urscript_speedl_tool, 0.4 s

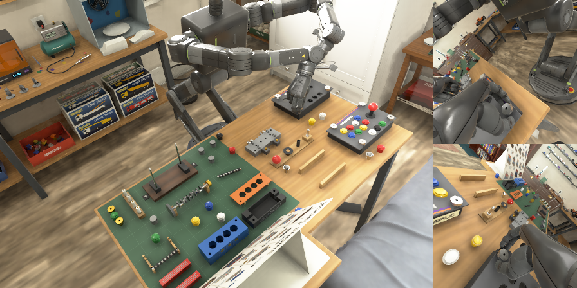R 271 872 1067, 0 100 0, -57 0 -82, 29, tips 15 24 125, 24 68 126, 6 69 125, -10 41 64, -22 40 57. L 340 872 1289, 0 100 0, 93 0 36, 30, tips 15 -24 124, 24 -69 126, 6 -69 125, -10 -41 65, -22 -39 59. Base. Camera 1735, -7 70 71, 99 10 0

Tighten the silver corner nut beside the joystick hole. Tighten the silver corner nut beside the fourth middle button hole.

speedl(in_tool([-0.003, -0.001, -0.001, 0.01, 0.00, -1.72]), a=5) # right
rq_move(179) # right
set_thumb([0.000, 0.000, 0.000]) # right
set_index([0.000, 0.000, 0.000]) # right
set_middle([0.000, 0.000, 0.000]) # right
set_ring([0.000, 0.000, 0.003]) # right
set_little([0.001, 0.000, 0.003]) # right
speedl(in_tool([0.001, -0.001, -0.001, -0.01, 0.00, -1.71]), a=5) # left
rq_move(175) # left
set_thumb([0.000, 0.000, 0.000]) # left
set_index([0.000, 0.000, 0.000]) # left
set_middle([0.000, 0.000, 0.000]) # left
set_ring([0.000, 0.000, 0.003]) # left
set_little([0.000, 0.000, 0.000]) # left
set_base([0.000, 0.000, 0.000])
